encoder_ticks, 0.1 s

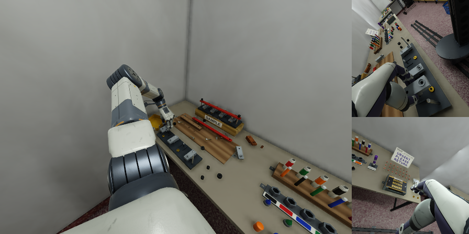R joints -50 83 104 110 96 -106 14, 340 -497 433, 0 0 -100, 100 0 0, 96, tips 15 -12 123, 21 106 124, 4 106 125, -13 107 122, -28 104 102. L joints 0 105 -54 64 -13 77 46, 267 663 84, 0 0 -100, -31 95 0, 24, tips 15 -26 124, 24 -66 126, 7 -66 125, -10 -42 56, -22 -42 51. Torso joints 739. Base. Head 67 36. Camera 85 81 610, 32 74 -59, 92 -40 0
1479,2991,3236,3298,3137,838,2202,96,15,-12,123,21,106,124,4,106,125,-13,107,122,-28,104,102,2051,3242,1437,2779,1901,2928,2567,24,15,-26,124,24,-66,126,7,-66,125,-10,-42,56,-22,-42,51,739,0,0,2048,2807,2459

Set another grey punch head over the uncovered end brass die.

1479,2991,3236,3298,3137,838,2201,96,15,-12,123,21,106,124,4,106,125,-13,107,122,-28,104,102,2048,3240,1440,2779,1891,2930,2557,9,17,-48,117,22,-54,122,6,-55,121,-11,-43,56,-22,-42,51,739,0,0,2048,2806,2459
